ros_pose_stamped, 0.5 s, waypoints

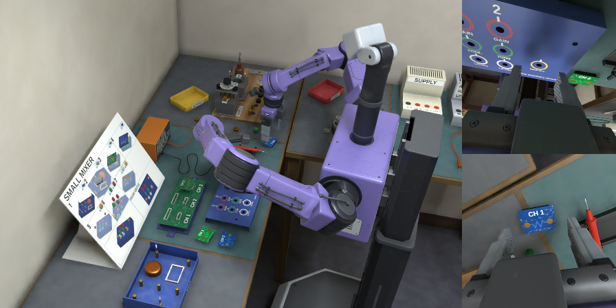R 380 -239 54, 0 1 -100, 14 99 1, 77. L 391 56 63, -51 -5 -86, 12 -99 -1, 48. Base. Camera -6 1286 1246, 25 -73 -64, -94 -35 3
right_pose: {position: {x: 0.3804, y: -0.2390, z: 0.0536}, orientation: {x: 0.070, y: 0.998, z: 0.004, w: 0.000}}
right_gripper: {position: 0.0765}
left_pose: {position: {x: 0.3907, y: 0.0558, z: 0.0635}, orientation: {x: 0.963, y: 0.061, z: -0.263, w: 0.011}}
left_gripper: {position: 0.0485}
base: {forward: 0.0000, left: 0.0000, turn_left: 0.000}

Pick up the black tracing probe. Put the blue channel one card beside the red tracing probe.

right_pose: {position: {x: 0.3816, y: -0.2429, z: 0.0428}, orientation: {x: 0.072, y: 0.997, z: 0.001, w: 0.000}}
left_pose: {position: {x: 0.4189, y: -0.0737, z: 0.0745}, orientation: {x: 0.905, y: 0.058, z: -0.420, w: 0.024}}
left_gripper: {position: 0.0455}
